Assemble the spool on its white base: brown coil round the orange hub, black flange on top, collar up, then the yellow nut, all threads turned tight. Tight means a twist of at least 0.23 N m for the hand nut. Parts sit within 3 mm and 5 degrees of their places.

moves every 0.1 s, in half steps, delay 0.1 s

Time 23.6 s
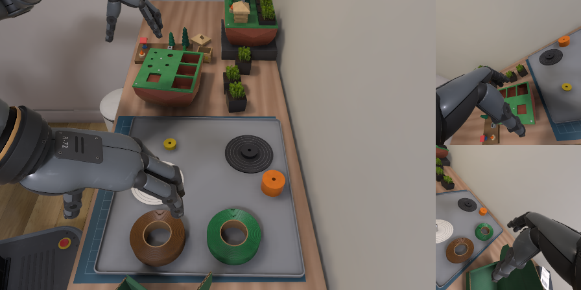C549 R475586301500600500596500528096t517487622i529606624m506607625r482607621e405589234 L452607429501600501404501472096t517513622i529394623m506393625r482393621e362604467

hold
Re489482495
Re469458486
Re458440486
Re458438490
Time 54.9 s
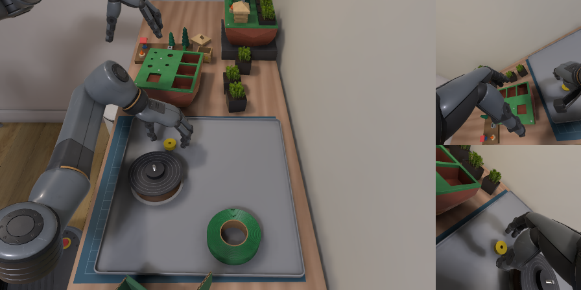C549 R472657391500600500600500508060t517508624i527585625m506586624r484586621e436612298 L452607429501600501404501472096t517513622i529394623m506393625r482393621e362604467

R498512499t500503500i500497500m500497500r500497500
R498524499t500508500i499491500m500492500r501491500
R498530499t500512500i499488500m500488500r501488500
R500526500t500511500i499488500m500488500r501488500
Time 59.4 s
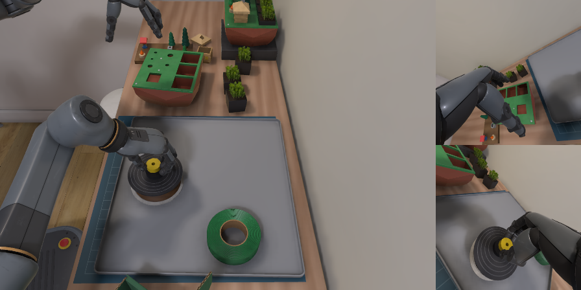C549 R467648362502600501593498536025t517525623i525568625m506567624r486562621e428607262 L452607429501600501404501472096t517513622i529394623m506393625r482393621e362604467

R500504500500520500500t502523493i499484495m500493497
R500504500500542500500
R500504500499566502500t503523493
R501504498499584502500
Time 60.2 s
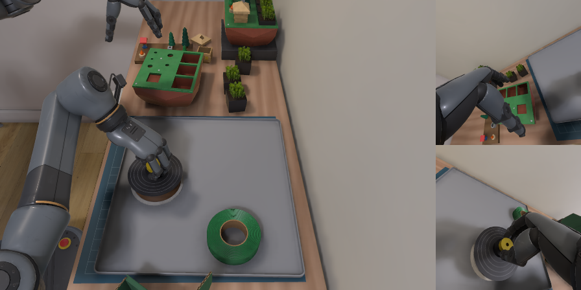C549 R467648362501600502588500452025t515526623i525568625m506567624r486562621e434615282 L451607429501600501404501472096t517513622i529394623m506393625r482393621e362604467

R500504496500578500500
R500502496499558502500
R500502496499532502500
hold
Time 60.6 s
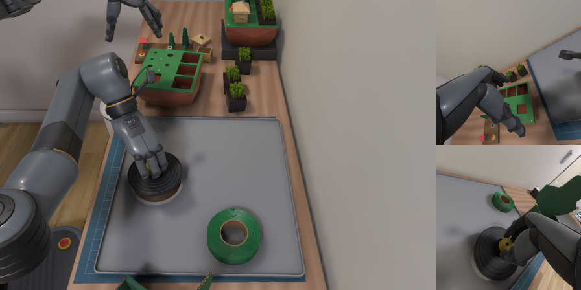C549 R467648362502600501554500416025t516526623i525568625m506567624r486562621e438596293 L451607430501600501404501472096t517513622i529394623m506393625r482393621e362604467

hold
Rt503518495i499488497m500495499
R501502498498500504500t501506499i500496499m500498500
R501500498498498505500t500499500i500501500m500501500r500501500
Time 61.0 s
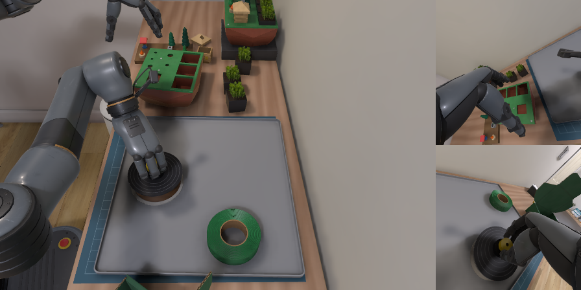C549 R467648362502600501552500414025t516525623i525568625m506567624r486562621e438594294 L452607430501600501404501472096t517513622i529394623m506393625r482393621e362604467

R501496498498484504500t500499500r500502500
R500494500500466500500t500499500i500502500m500502500r500503500
R500494500500438500500t499499500i500502500m500503500r500503500
R499496497500414500500t500495500i501505500m500506500r499507500
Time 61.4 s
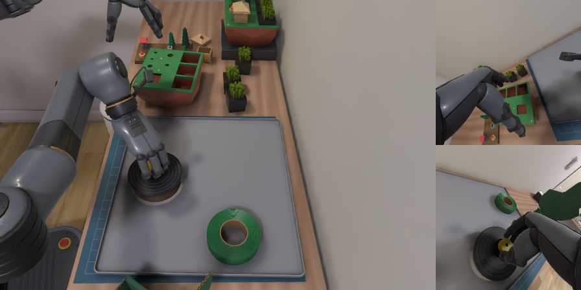C549 R467648362500600500566500425030t516522624i526570625m506568624r486564621e438593292 L452607430500600500404501472096t517513622i529394623m506393625r482393621e362604467

R499498497502402501500t500493500i501506500m500507500r499511500
R500500500502398501500t501495500r499510500
R499500502502396501500t501498500m500503501
R497500501502396501500i500501500
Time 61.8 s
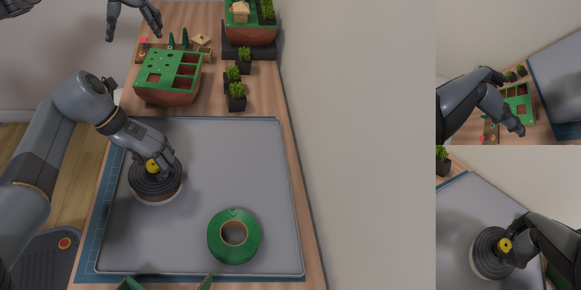C549 R467648362499600499599501488043t516516624i526576625m506576624r485575621e436590276 L452607429501600501404501472096t517513622i529394623m506393625r482393621e362604467

R498498499502396501500t500501500
R500498500502396501500
R500498500504396502500
R503498499504396500500
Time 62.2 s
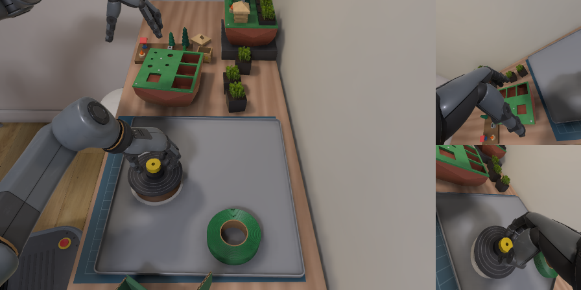C549 R467648362499600498579502561043t517517624i526576625m506577625r485576621e429588260 L452607429501600501404501472096t517513622i529394623m506393625r482393621e362604467

R504498500504398500500
R504498502502398501500
R503496503502398501500
R501496503502396501500
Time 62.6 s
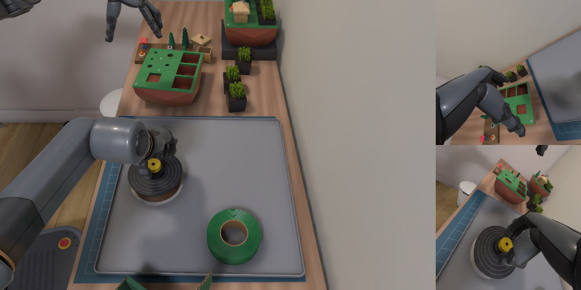C549 R467648361500600498515502599042t517517624i526576625m506577625r485576621e427585257 L452607429501600501404501472096t517513622i529394623m506393625r482393621e362604467

R499498502502396501500
R497498503501396503500
R497500501501394503500
R499498502499396502500
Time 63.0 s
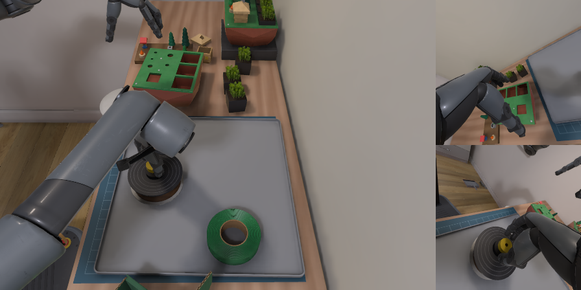C549 R467647362501600500441500581042t517517624i526576625m506577625r485576621e433592269 L452607429501600501404501472096t517513622i529394623m506393625r482393621e362604467

R499498502499396502500
R497500501499396502500
R498500499498396499500
R500498500498396499500
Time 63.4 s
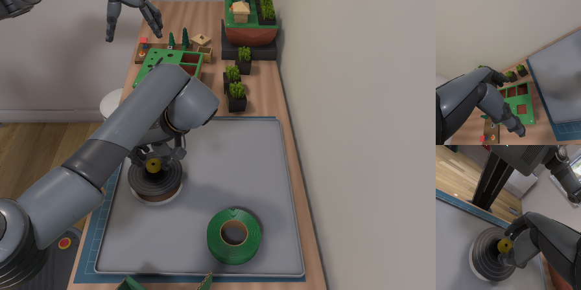C549 R467648362500600501401499516042t517517624i526576625m506577625r485576621e438596290 L452607429500600501404501472096t517513622i529394623m506393625r482393621e362604467

R500498500498396499500
R498500499498396499500
R501498498498398499500
R501498498498414499500
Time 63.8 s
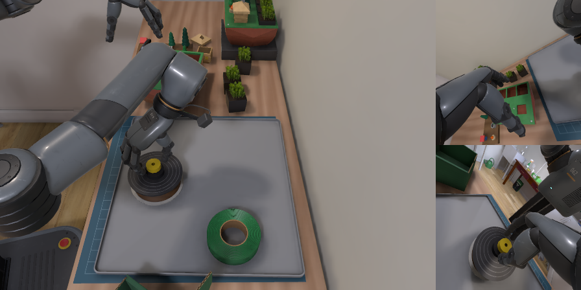C549 R467648362500600501418500443042t517517624i526576625m506577625r485576621e438592306 L452607430500600501404501472096t517513622i529394623m506393625r482393621e362604467

R499498497498432499500
R501500498500460500500
hold
hold
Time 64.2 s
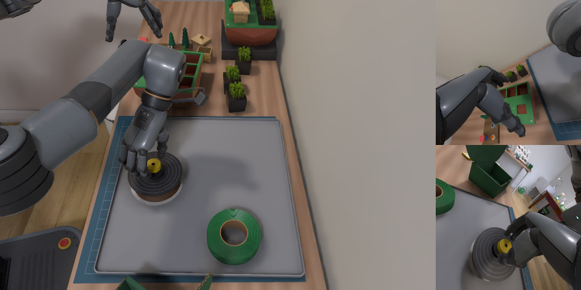C549 R467647362499600500449500414042t517517624i526576625m506577625r485576621e437584309 L452607429501600501404501472096t517513622i529394623m506393625r482393621e362604467

hold
Rt500502500i500498500m500497500r500498500
R499502502t500508500i499492500m500492500r501492500
R500504504t500512500i499488500m500488500r501488500
R500504504t500505500i500495500m500496500r501494500
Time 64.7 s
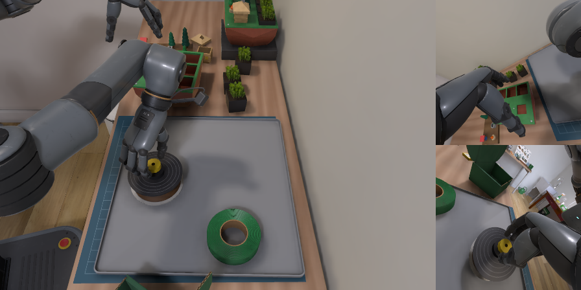C549 R467647362499600500448500414037t517520624i526573625m506573625r485574621e437584309 L452607429501600501404501472096t517513622i529394623m506393625r482393621e362604467

Rt501506499i500497499m500499499r500496500
R500504500t502515496i499492497m500497498
R500504500500502500500t502524492i499486495m500494497
R500502500500522500500i499486496m500494498
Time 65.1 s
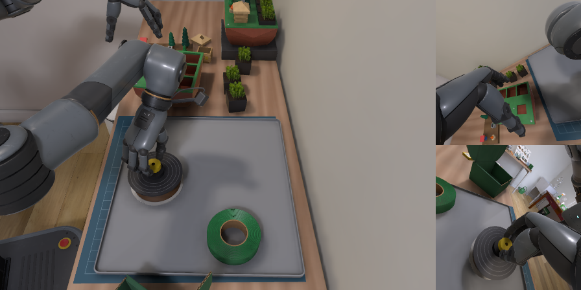C549 R467648362500600500448500414027t517526623i526570625m506569624r486566621e437585310 L452607429501600501404501472096t517513622i529394623m506393625r482393621e362604467

R500504500500546500500t503523493i499484496m500492498r500498500
R500504500500572500500
R500504500500592500500r500498500
R501504498500602500500
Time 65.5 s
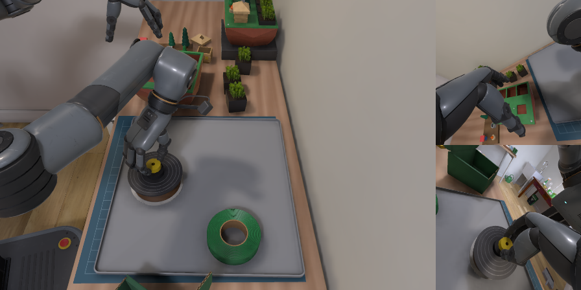C549 R467648362500600500424500435025t516527623i526569624m506568624r486564621e437587309 L452607429501600501404501472096t517513622i529394623m506393625r482393621e362604467

R501504498500602500500
R500504500500602500500
R500504500500604500500
R501504498500604500500
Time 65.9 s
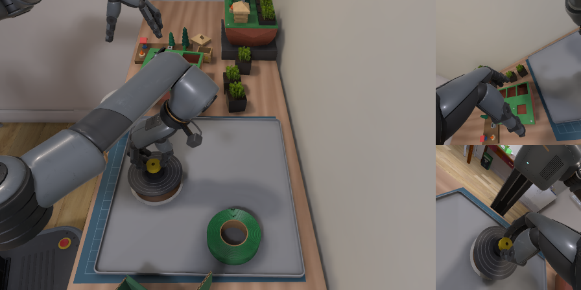C549 R467648362500600499400501504025t516527623i526569624m506568624r486563621e438588298 L452607429501600501404501472096t517513622i529394623m506393625r482393621e362604467

R499504497502604501500
R498504499502602501500
R498504499500602500500
R499504497500604500500
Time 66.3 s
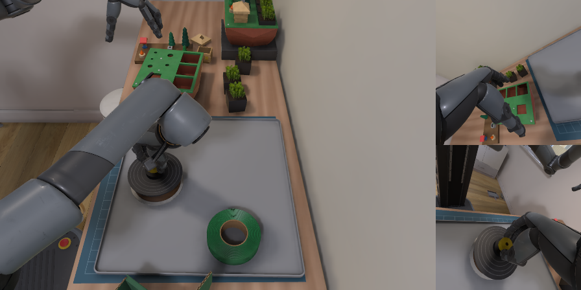C549 R467648362500600499431501572025t516526623i526569624m506568624r486563621e436587277 L452607429501600501404501472096t517513622i529394623m506393625r482393621e362604467

R499506497500604500500
R499506497501602498500
R499506497502598496500
R499506497499590493500
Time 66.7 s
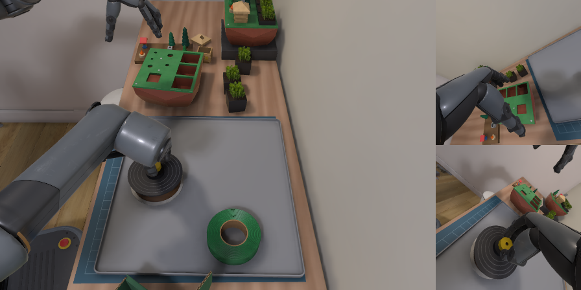C549 R467648362500600499500501600025t516527623i526569624m506568624r486563621e429580262 L451607429501600501404501472096t517513622i529394623m506393625r482393621e362604467

R496506498497594497500
R496506500503608503500
R497506501505612502500
R497506501502608501500t505523493
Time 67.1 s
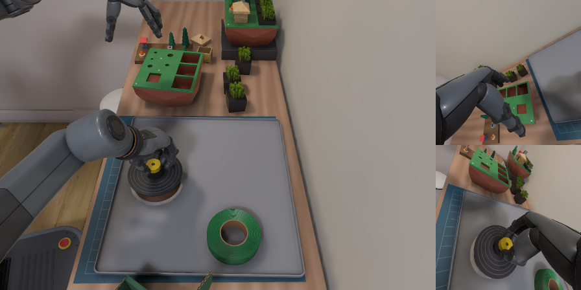C549 R467648362500600498567501575025t516527623i526569624m506568624r486563621e427578259 L451607430500600501404501472096t517513622i529394623m506393625r482393621e362604467

R497506501498606499500
R499506502498604499500
R499506502498602499500
R499506502498602499500
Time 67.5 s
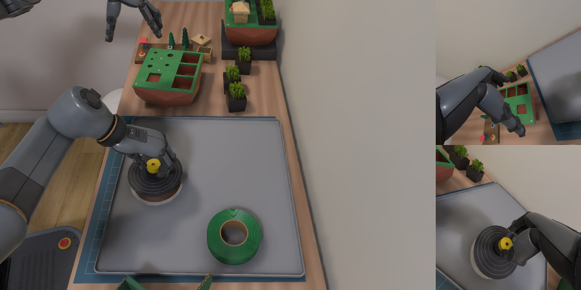C549 R467648362500600501600500505025t516526623i526569624m506568624r486563621e433583270 L451607429501600501404501472096t517513622i529394623m506393625r482393621e362604467

R501504503497602501500
R501504503497602501500
R499506502497586501500
R499504502498566499500
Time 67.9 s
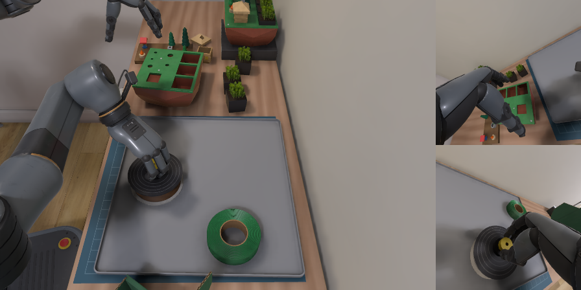C549 R467648362500600501576501435025t516526623i526569624m506568624r486563621e438588288 L451607429501600501404501472096t517513622i529394623m506393625r482393621e362604467

R500504500498540499500
hold
hold
Rt504519494i499488497m500494498
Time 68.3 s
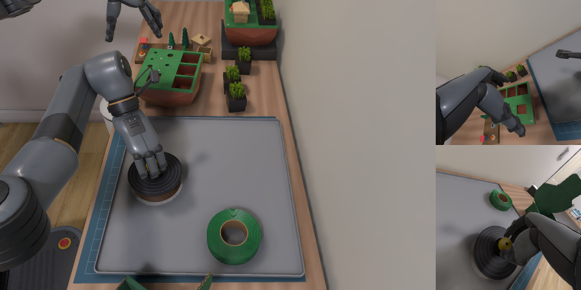C549 R467648362500600500552500414025t516527623i526569624m506568624r486563621e438591295 L451607429501600501404501472096t517513622i529394623m506393625r482393621e362604467

Rt501507498i500495499m500498499
R500502500499498502500t500499500i500501500m500501500
R500500500499486502500t500499500i500501500m500501500r500502500
R500498500500468500500t500499500i500502500m500502500r500503500
R500498500500442500500t500498500i500502500m500502500r500503500
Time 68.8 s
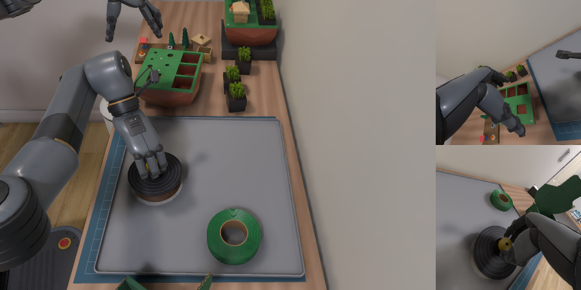C549 R467648362500600500555500417029t516524623i526571625m506569624r486563621e438591295 L452607430501600501404501472096t517513622i529394623m506393625r482393621e362604467

R499498497502416501500t500494500i500505500m500505500r499506500
R499498497502402501500t500493500i501505500m500506500r499511500
R499500497502398501500i500503500m500505500
R498500499502396501500
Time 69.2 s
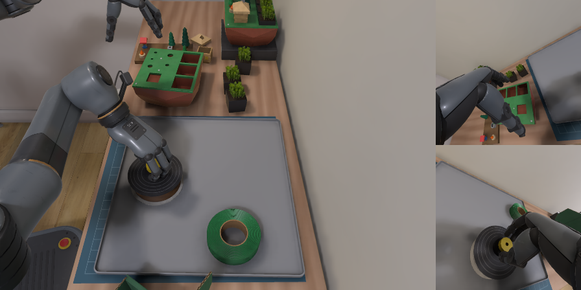C549 R467648362500600500591500459038t516520623i526575625m506574624r485571621e437588282 L452607430501600500404501472096t517513622i529394623m506393625r482393621e362604467

R498500499502396501500
R501498498503398499500
R501498498503396499500
R501500498502396501500
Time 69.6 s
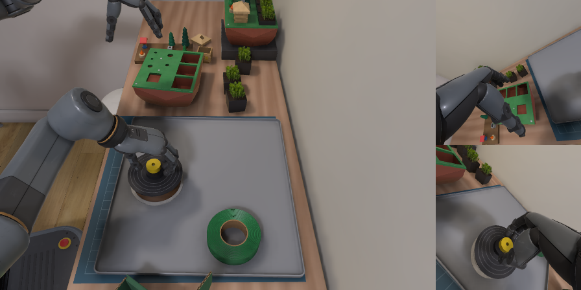C549 R467648362500600499594501534042t516517623i526576625m506577624r485576621e431587263 L452607429501600500404501472096t517513622i529394623m506393625r482393621e362604467

R503498499504396502500
R504498500504398502500
R506496501504400502500
R505496502502400501500
